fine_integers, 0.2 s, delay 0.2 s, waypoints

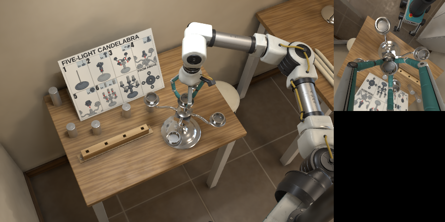R 551 -217 283, 0 0 -100, 27 96 0, 44, tips 0 -27 198, 25 10 199, -24 19 199. Base. Camera 100 443 1552, 32 -39 -86, -73 -69 4
55081,-21660,28253,-4334,-31083,-13,4377,0,-2700,19829,2527,974,19902,-2446,1867,19915,0,0,0

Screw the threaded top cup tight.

56533,-20285,31253,-4407,-31068,-18,5840,0,-3621,19838,3202,1680,19905,-3188,1980,19915,-34,39,5
